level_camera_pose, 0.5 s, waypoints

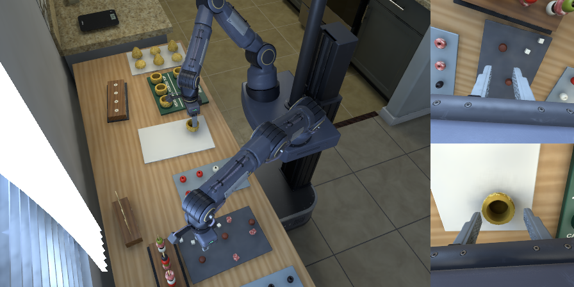R -107 1121 1046, 0 100 1, -36 -1 93, 67. L -44 1025 438, 0 100 0, -53 0 85, 33. Base. Camera 1191, 0 78 63, 100 0 0
R473780511500600501464499593067 L489756359500600500447500585033 B500500500

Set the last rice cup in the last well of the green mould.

R474782510500600500464500593067 L489756360
